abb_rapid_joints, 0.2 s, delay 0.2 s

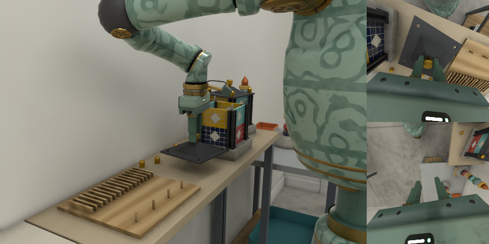R joints 106 74 -83 119 -126 131 -129, 361 -347 372, 1 0 -100, 78 62 1, 34. L joints 82 43 -109 111 -131 82 -97, 386 186 100, 0 0 -100, -55 84 0, 23. Torso joints 451. Base. Camera -383 701 379, 82 -51 -25, -53 -85 0
T_ROB_R: MoveAbsJ [105.6,73.6,-83.3,119.3,-125.5,131.1,-129.0], vmax, fine, tool0;
T_ROB_R: g_MoveTo 34.4;
T_ROB_L: MoveAbsJ [82.4,42.5,-108.7,110.9,-130.7,81.9,-97.4], vmax, fine, tool0;
T_ROB_L: g_MoveTo 22.8;
Set_torso [451.4];
Set_base [0.0,0.0,0.0];

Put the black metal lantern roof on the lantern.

T_ROB_L: MoveAbsJ [93.1,44.9,-105.5,117.0,-123.7,91.0,-100.9], vmax, fine, tool0;
T_ROB_L: g_MoveTo 0.1;
Set_base [0.0,0.1,0.0];
